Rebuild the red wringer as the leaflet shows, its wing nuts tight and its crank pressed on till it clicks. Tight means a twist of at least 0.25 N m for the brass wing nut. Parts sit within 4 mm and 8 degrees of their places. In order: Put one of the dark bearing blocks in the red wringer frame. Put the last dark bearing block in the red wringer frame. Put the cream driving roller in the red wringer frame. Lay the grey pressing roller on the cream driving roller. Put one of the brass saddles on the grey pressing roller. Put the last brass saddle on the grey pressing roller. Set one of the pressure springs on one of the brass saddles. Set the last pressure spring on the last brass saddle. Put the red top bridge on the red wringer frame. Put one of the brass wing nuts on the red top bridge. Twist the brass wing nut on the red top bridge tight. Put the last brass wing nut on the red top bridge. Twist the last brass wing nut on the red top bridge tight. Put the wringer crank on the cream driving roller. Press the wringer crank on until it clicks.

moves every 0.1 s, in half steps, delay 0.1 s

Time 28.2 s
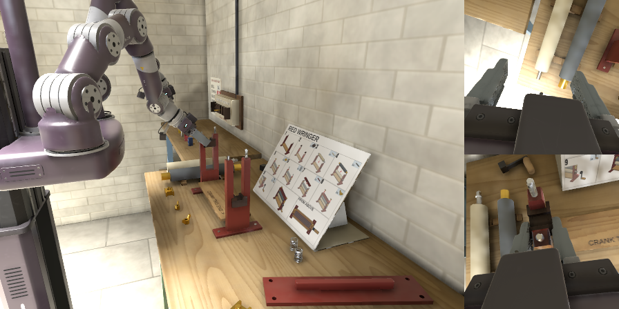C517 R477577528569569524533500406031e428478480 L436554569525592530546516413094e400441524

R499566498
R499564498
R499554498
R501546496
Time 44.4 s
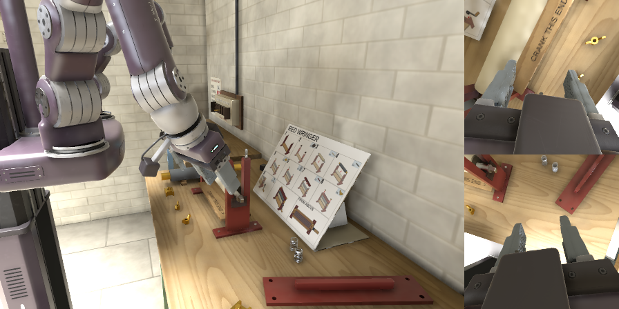C517 R496557388538584539571500430052e446449388 L464584499547587483429525434072e436465509

L456510547495464506500
L463510549493464504500
L467510552493464504500
L472512552493464504500
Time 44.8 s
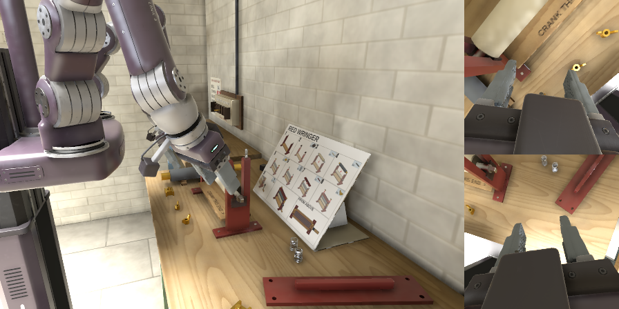C517 R496557388538584539571500430052e446449388 L457586507547588490446520419072e436466513

L476512553492462502500
L481512554492462502500
L485512555492464502500
L488512558494464500500
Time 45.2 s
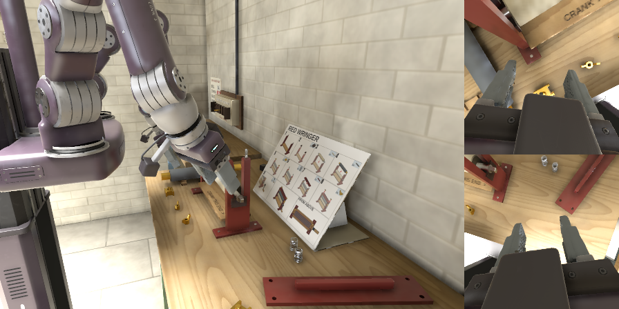C517 R496557388538584539571500430052e446449388 L453589520547588498472513405072e435470525

L493512561494464500500
L500512563494464500500
L505512565492462500500
L512514567493462498500
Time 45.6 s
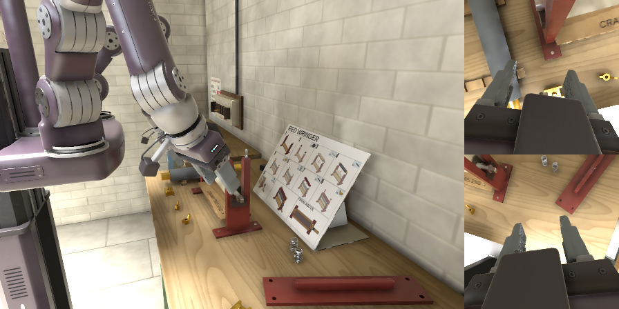C517 R496557389538584539571500430052e446449388 L453592533546588506499507400072e433472534

L519514571493464498500
L527516575493466498500
L533516574495468497500
L538516564497476497500
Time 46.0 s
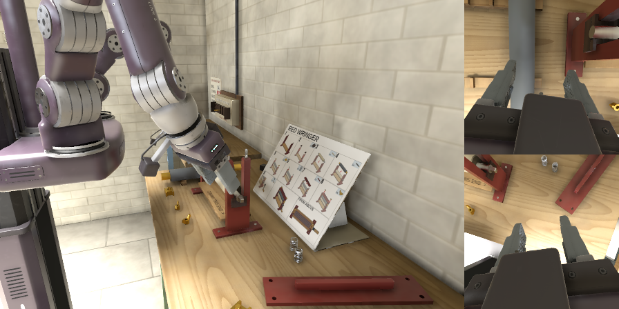C517 R496557389538584539571500430052e446449388 L457596547546588512521502402072e432475540

L539514553498484499500
L532514536499490498500
L524514524
L512508511500498500500
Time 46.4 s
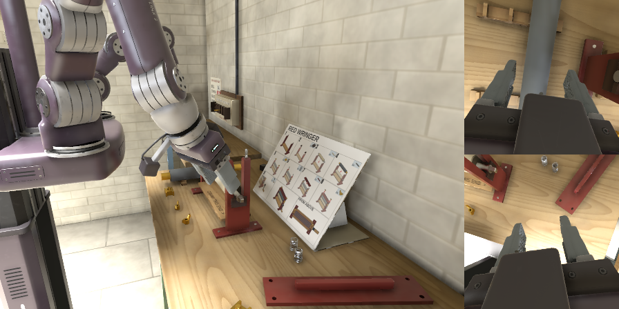C517 R496557389538584539571500430052e446449388 L465600557545588515532500405072e434480544

hold
hold
hold
L503518503502500499500
L510536505
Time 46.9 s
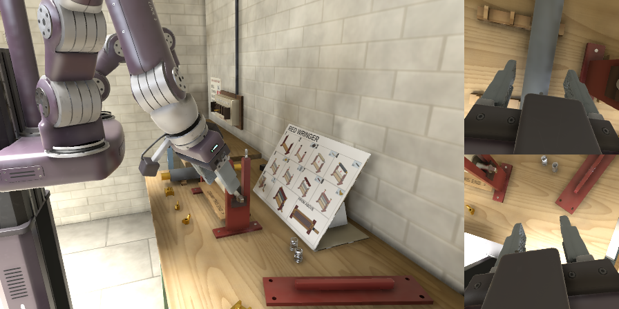C517 R496557389538584539571500430052e446449388 L466600558545588515533500405072e435482545

L512542505501500498500
L509536503
L507532502
L505526503
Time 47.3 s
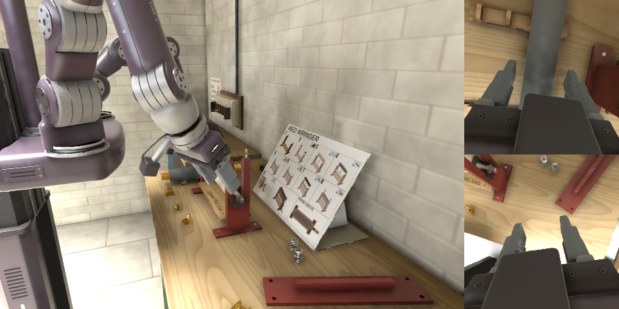C517 R496557389538584539571500430052e446449388 L469609559546587516533500405072e439490546

L505524503
L504520501
L502516501
L501512502
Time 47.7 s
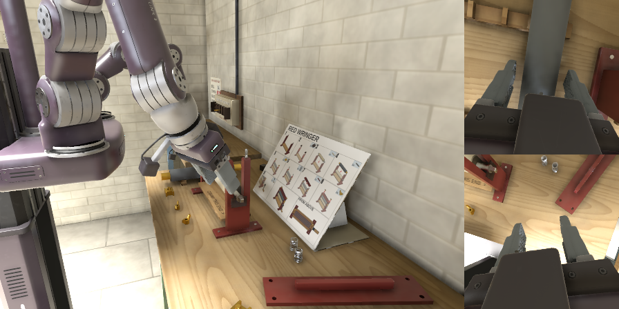C517 R496557389538584539571500430052e446449388 L470614559546587516533500405072e440494547

L501506502
hold
hold
hold
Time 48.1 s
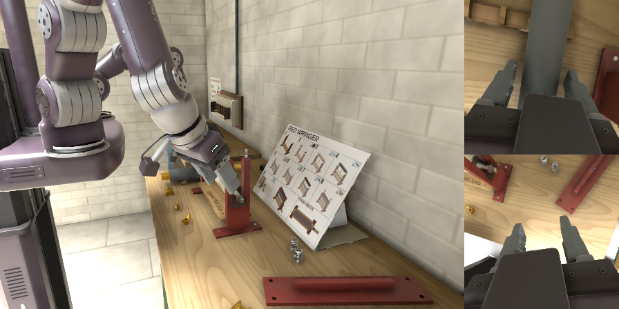C517 R496557389538584539571500430052e446449388 L471616559546587516533500405072e440496547

L498498501500500500468
hold
hold
hold
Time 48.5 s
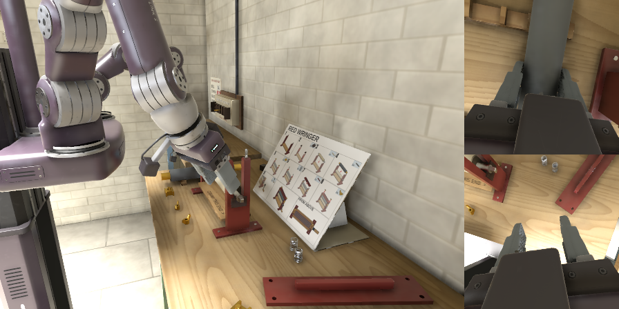C517 R496557389538584539571500430052e446449388 L471616559546587516533500405052e440496547

L498486499
L498466499502500499500
L504438501503504497500
L510410497505510496500
L519396494509516495500
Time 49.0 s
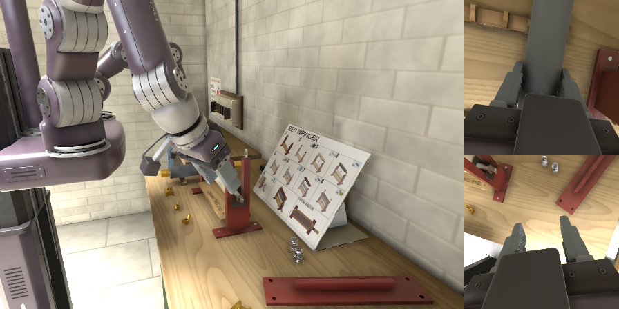C517 R496557389538584539571500430052e446449388 L471608559546587516531501405052e438486545

L531392491512520492500
L538394488514524492500
L542390487516528491500
L543392483516532491500
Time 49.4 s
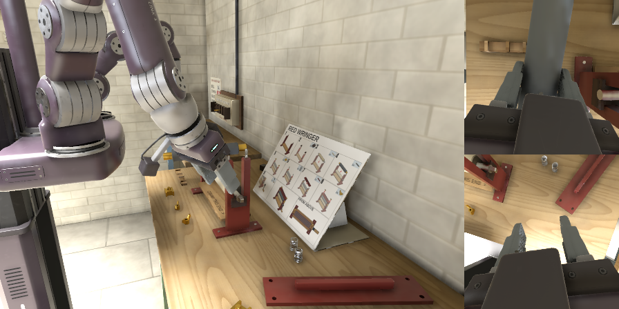C517 R496557389538584539571500430052e446449388 L477587557552584516515509402052e432469537

L543398477518532490500
L542400473518532490500
L539408471517532493500
L540410467517534493500
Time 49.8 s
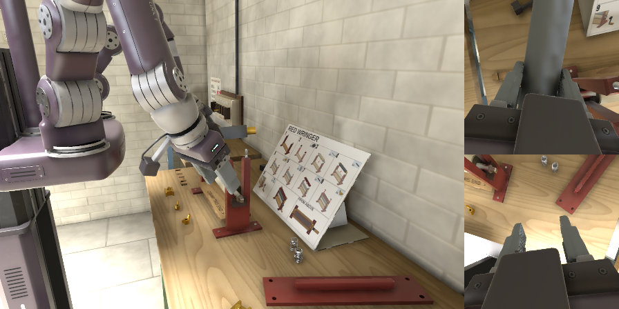C517 R496557389538584539571500430052e446449388 L486567552559580512492520402052e425457528

L542412465515534493500
L538414459515534493500
L535420456513534496500
L533422450511536497500
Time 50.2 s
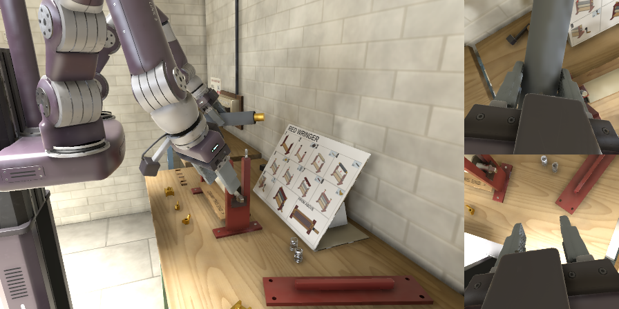C517 R496557389538584539571500430052e446449388 L494552544563577505469531410052e420450522

L531426445510536497500
L528430439507536496500
L522434433508536498500
L515440426506536500500
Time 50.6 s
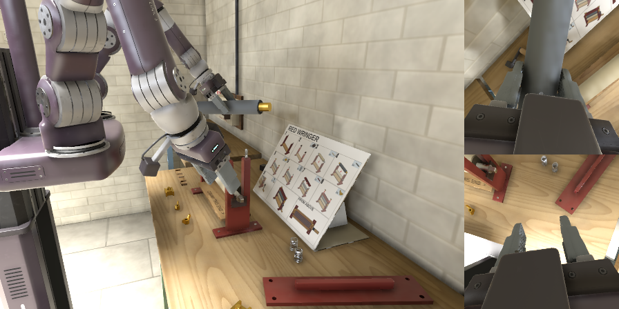C517 R496557389538584539571500430052e446449388 L501539531562578492446536424052e417446516

L511448417504536501500
L504460409504536501500
L491476402502536501500
L480492399501536502500
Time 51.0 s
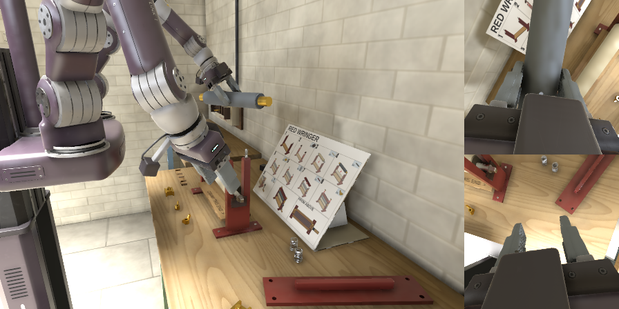C517 R496557389538584539571500430052e446449388 L502531513556580480427537443052e415444511

L468512401501534502500
L461532413501530502500
L457548427501524502500
L462552449501518502500
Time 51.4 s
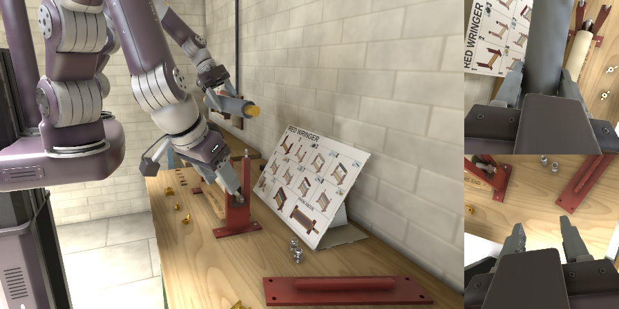C517 R496557388538584539571500430052e446449388 L497537493548581467415535462052e417445506

L470552469502512501500
L479546485501508502500
L486538494500504500500
L491520498
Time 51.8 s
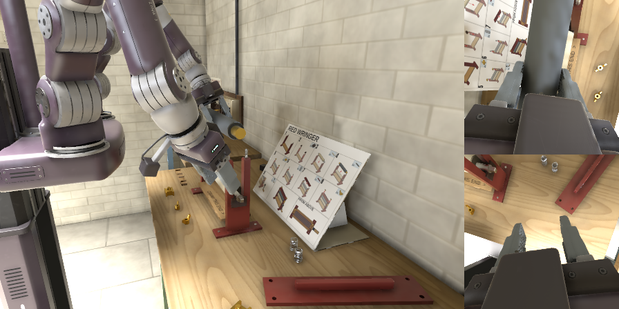C517 R496557388538584539571500430052e446449388 L492549486544582463411534469052e423448505

hold
L494494502
hold
hold
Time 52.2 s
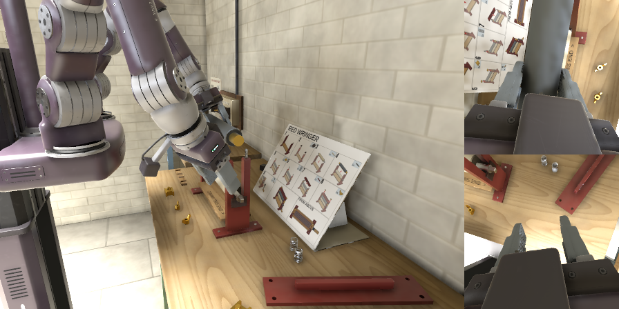C517 R496557388538584539571500430052e446449388 L491552486544582464411534469052e424449505

L500512506502500499500
L503530510504500499500
L502538508
L497534505
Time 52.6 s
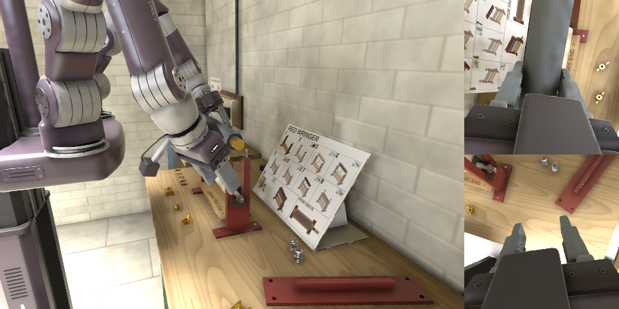C517 R496557388538584539571500430052e446449388 L492556487544582465411535470052e428452506

L492530502
L492524502
L494522502
L494522502
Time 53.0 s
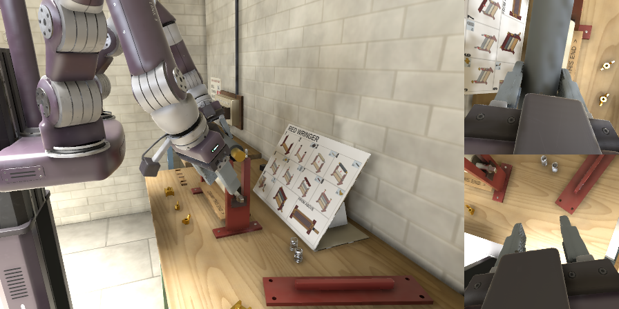C517 R496557388538584539571500430052e446449388 L492564487545582465411535470052e433456506

L494526502
L495532504
L495538504
L494538502
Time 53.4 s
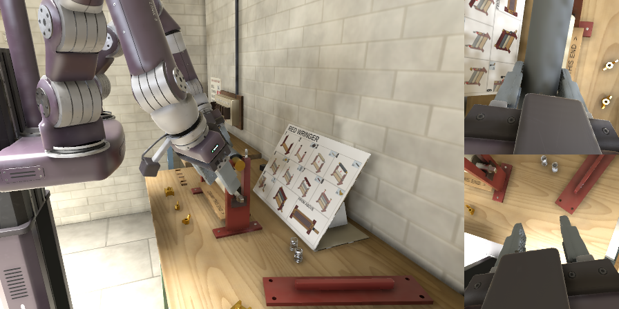C517 R496557388538584539571500430052e446449388 L492572487545582465411535470052e438462506

L494532502
L494526502
L495518504
Re500500500 L494512502e517512501
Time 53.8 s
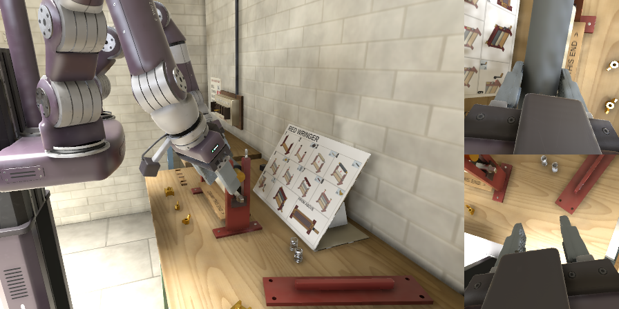C517 R496557388538584539571500430052e446449388 L492580487545582465411535470052e442468506

L494502502
hold
L495494504
hold
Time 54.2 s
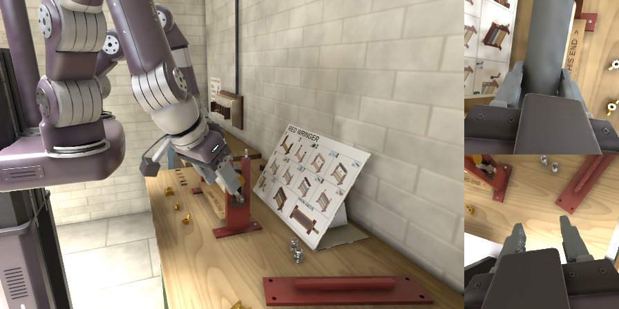C517 R496557388538584539571500430052e446449388 L492582487545582465411535470052e444468507

hold
hold
L498498501500500500520
hold
hold
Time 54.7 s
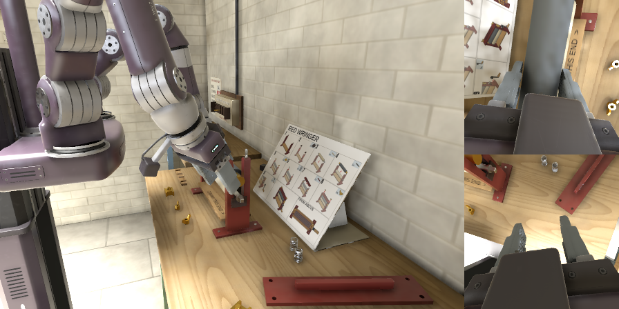C517 R496557388538584539571500430052e446449388 L493581487545582465411535469072e444468507

hold
L496500501
hold
hold
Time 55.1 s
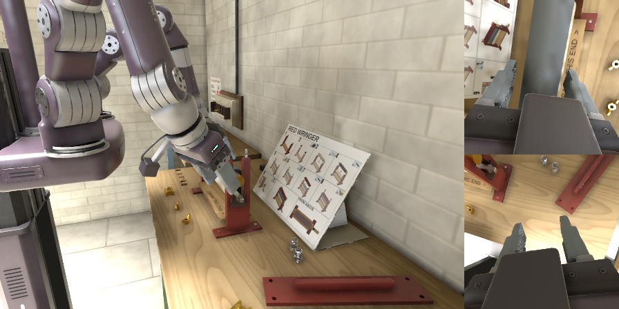C517 R496557388538584539571500430052e446449388 L492582487545582465411535470072e444468507

hold
R498516492 L489476499
R501536483498500501500 L480454498
R502554472 L470436505501496502500
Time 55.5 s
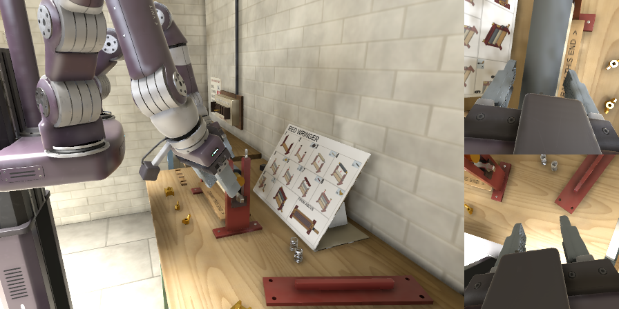C517 R497561387538584539571500430052e449451386 L490577487545582465411535469072e440464506

R502568466496498501500 L462428518499492502500
R501580462497496503500 L451436546497484505500
R501588462495496504500 L443448574496476507500
R503592461494496502500 L441462587494470508500
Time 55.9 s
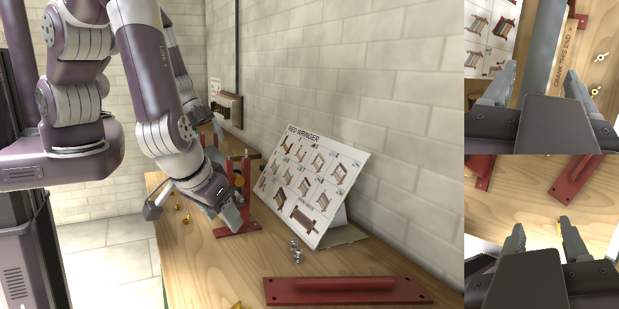C517 R497578379535585539573501432052e458464375 L481564496546583469415532459072e427452510

R503592461494496502500 L440470591492466509500
R503590461495498504500 L442474591490464509500e441478534
R502582466494498502500 L444478586490464509500e444484527
R503572474 L446484583492462509500
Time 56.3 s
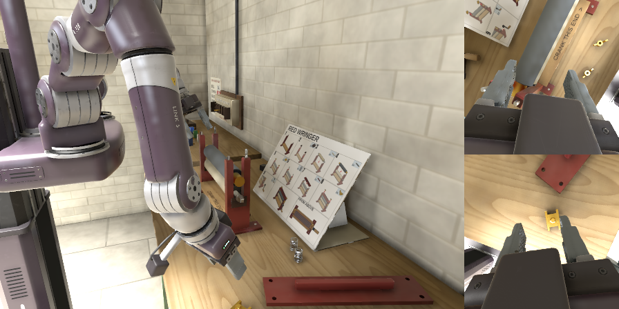C517 R498597371532587538575501434052e464481365 L469558514548584475426524437072e415447517

R502560480496500501500 L448486583492462509500
R503546489 L450488582490462507500
R503534495 L450490584489462505500
R500518500 L448494585489462505500
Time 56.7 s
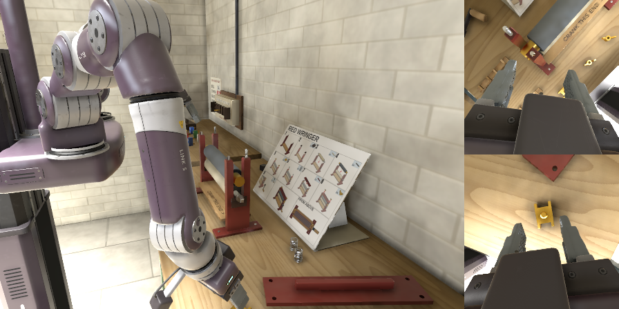C517 R499608368531588537576501435052e467491362 L459556531550585482445515418072e406444522

L446496585489464505500
L443500588489464503500
L439502596489462503500
L437504596490466501500
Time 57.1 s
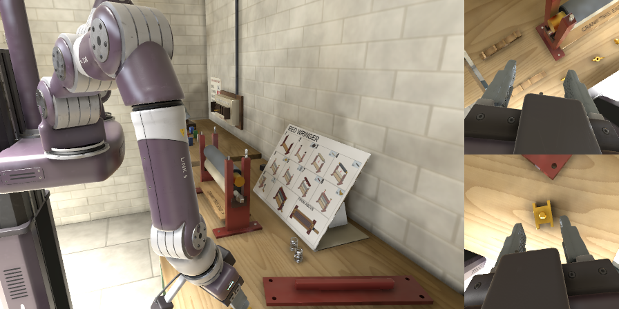C517 R499609368531588537575501434052e467492362 L447555549552585488469506405072e400445530

L437508596492470500500
L440508591494476502500
L445506581496482501500
L454502564498488501500
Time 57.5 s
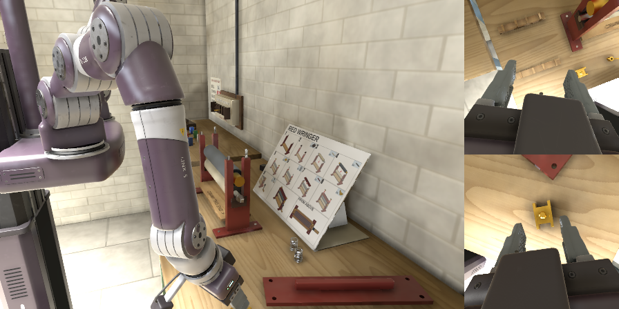C517 R499609368531588537575500434052e467492362 L435557567554584492485501401072e394448540

L463500551498492501500
L478498530
hold
hold
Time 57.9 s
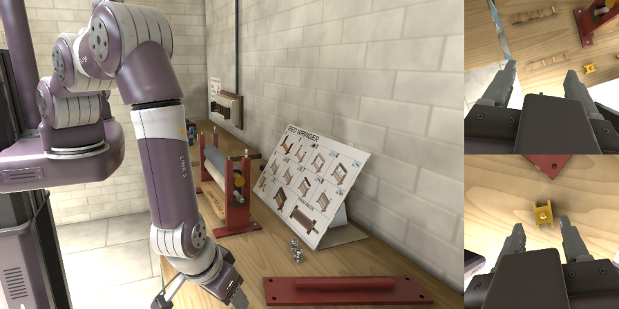C517 R499609368531588536575500434052e467492362 L430557574554584493489499401072e392449543

hold
hold
R499516498
R501532498498500499500
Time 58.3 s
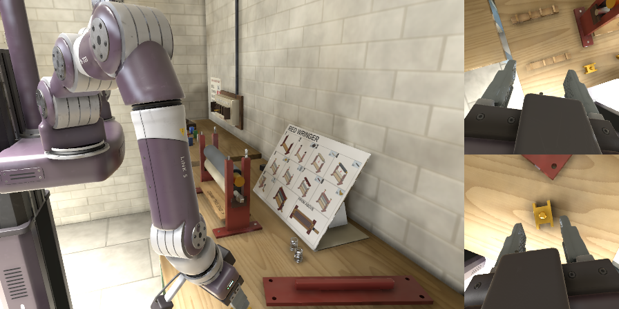C517 R499610368531588536575500434052e467493361 L431557574554584494489500401072e392449543

R501536498
R502532501
R503526503
R503520503
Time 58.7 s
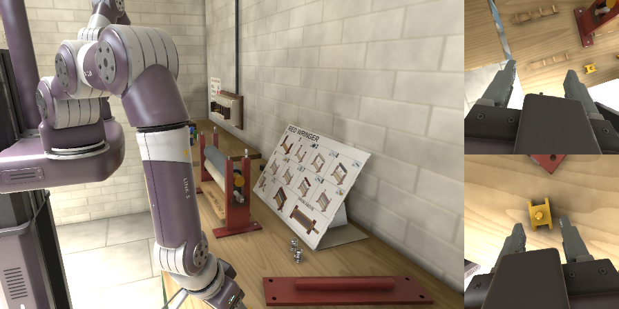C517 R500618368532588536576500434052e469500361 L431557574554584494489500401072e392449543

R501514504
R501510502
hold
hold
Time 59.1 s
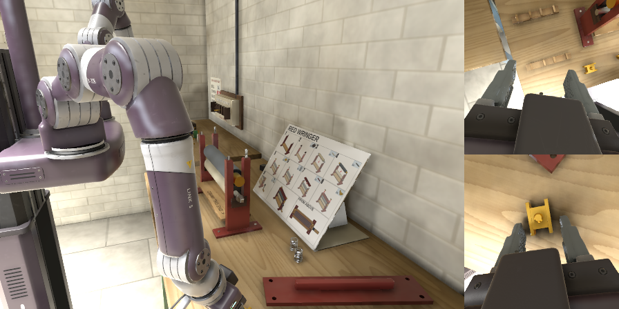C517 R500620369532588536576499434052e470502361 L431557574554584494489500401072e392449543

hold
R498498501500500500468
hold
hold
hold
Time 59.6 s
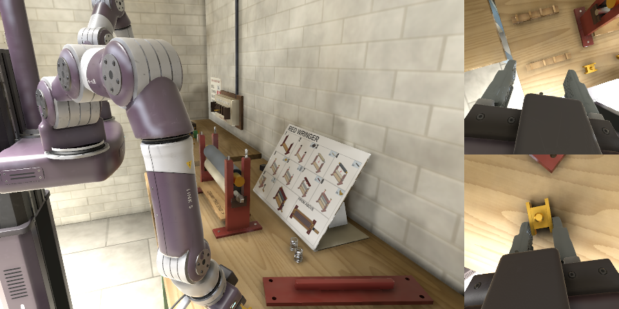C517 R500620369532588536576499434031e470502361 L431557574554584494489500401072e392449543

R499488502
R495468506
R486448517500502500500
R474436533500506500500
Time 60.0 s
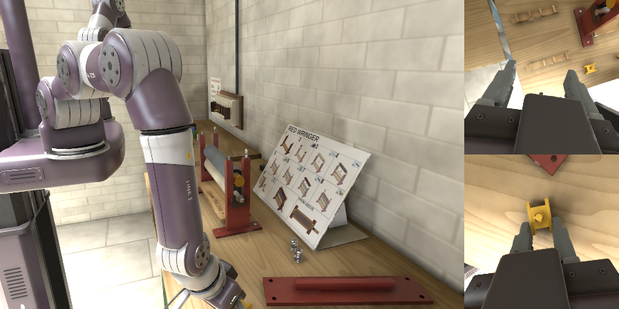C517 R499615370532588535575499434031e469496362 L431557574554584494489500401072e392449543

R469428551500508500500
R470426566500510500500
R472426573502512499500
R477426578502516499500
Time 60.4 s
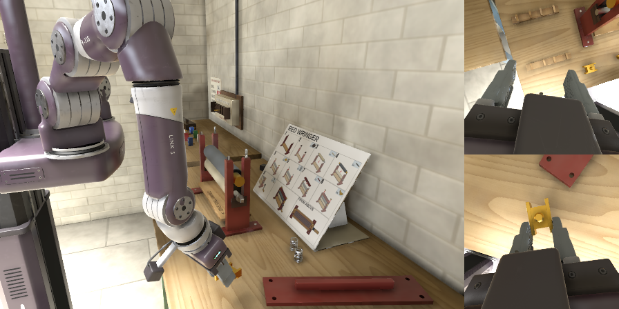C517 R494600383535588531569498428031e466480371 L431557574554584494489500401072e392449543

R482428580502516499500
R485432582502516499500
R490432584502518501500
R494434583502518501500
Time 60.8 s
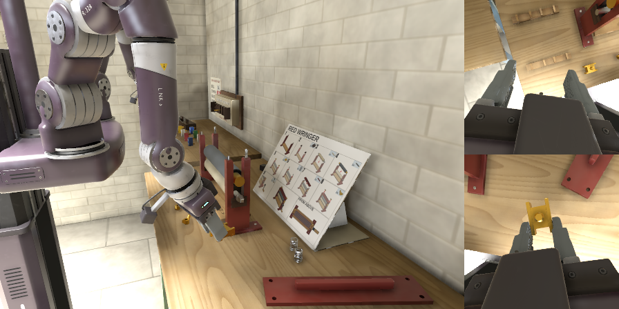C517 R491587397538588527560498420031e463468384 L431557574554584494489500401072e392449543

R496434585502518499500
R501434585502518499500
R503434587504516499500e441448587
R508436588504516499500e425458577 Le500502500
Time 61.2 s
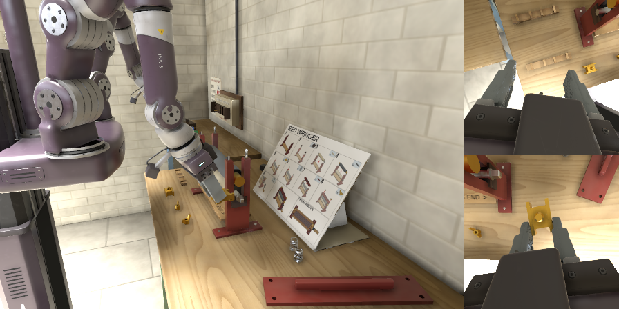C517 R492571418542588521547499412031e452453408 L431557574554584494489500401072e392449543

R511438584502516499500 L498498499
R515438585502514499500
R520442586504510499500
R525448582504508499500
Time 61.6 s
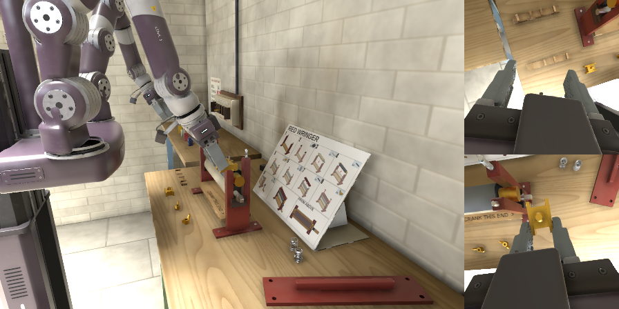C517 R495559436544588517538499407031e438446419 L430557574554584494489500401072e392449543

R524456574502508499500
R522464565
R518476553502502499500
R516490539
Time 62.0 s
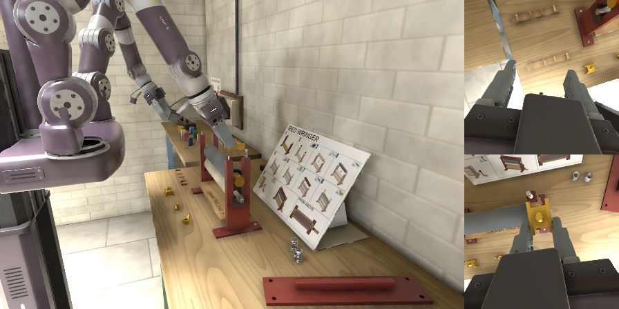C517 R500552449545588515534499406031e433447423 L430557574554584494489500401072e392449543

R511498524
hold
R500498500
hold
